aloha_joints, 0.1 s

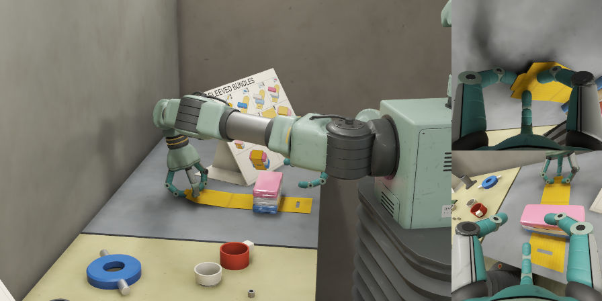R joints 67 9 -73 93 -100 51 -84, 435 232 112, -14 89 -44, 71 -22 -67, 70, tips 0 -44 146, 36 21 146, -37 21 146. L joints 95 52 -117 49 -88 97 -86, 538 495 8, -7 -24 -97, 69 -72 13, 34, tips 0 26 131, 22 -13 130, -20 -12 129. Torso joints 323. Base. Camera -1050 566 674, 94 -10 -32, -10 -99 -1
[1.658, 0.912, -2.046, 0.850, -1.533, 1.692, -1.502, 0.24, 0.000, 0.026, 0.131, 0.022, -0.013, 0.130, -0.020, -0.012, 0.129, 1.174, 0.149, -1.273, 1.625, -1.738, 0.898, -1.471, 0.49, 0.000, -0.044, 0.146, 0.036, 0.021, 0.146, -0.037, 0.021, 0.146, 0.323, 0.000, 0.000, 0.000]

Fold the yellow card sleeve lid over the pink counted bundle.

[1.659, 0.909, -2.050, 0.848, -1.541, 1.685, -1.496, 0.00, 0.000, 0.013, 0.124, 0.004, -0.002, 0.117, -0.003, -0.002, 0.117, 1.228, 0.197, -1.313, 1.627, -1.724, 0.959, -1.617, 0.27, 0.000, -0.029, 0.143, 0.018, 0.011, 0.141, -0.018, 0.010, 0.141, 0.323, 0.000, 0.000, 0.000]
